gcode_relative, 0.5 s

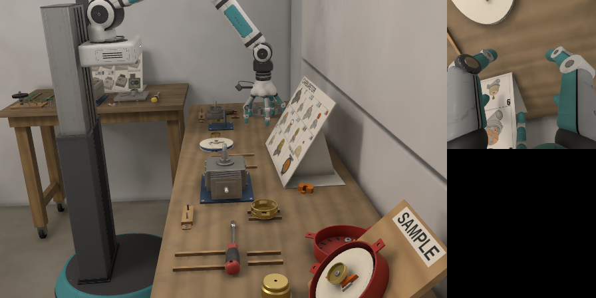R 646 -132 945, 0 0 -100, 95 31 0, 135, tips 0 -75 147, 72 -24 147, 44 61 147, -45 61 146, -72 -23 147. Base. Camera 366 -1867 1446, 6 94 -34, 100 -8 -4

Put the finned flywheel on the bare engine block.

G91 G1 X0.0 Y-0.1 Z0.0 A0.0 B0.0 C0.0 S134.8
M100 (ring) 0.7 0.3 1.1
M100 (base) -1.3 -20.1 -0.3
